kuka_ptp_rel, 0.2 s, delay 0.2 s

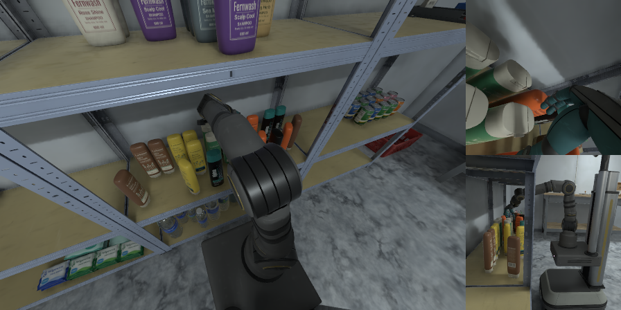R joints 111 -10 112 104 -40 53 56, 492 -76 220, -8 -32 -94, 78 -61 14, 66, tips 13 0 105, 18 78 105, 4 79 105. Torso joints 173. Base. Camera 12 130 640, 61 -25 -75, -37 -93 0

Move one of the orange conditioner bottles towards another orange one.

PTP_REL {A1 5.08, A2 -3.14, A3 -1.71, A4 -1.36, A5 4.18, A6 -0.25, A7 7.92}
GRIP(66.5)
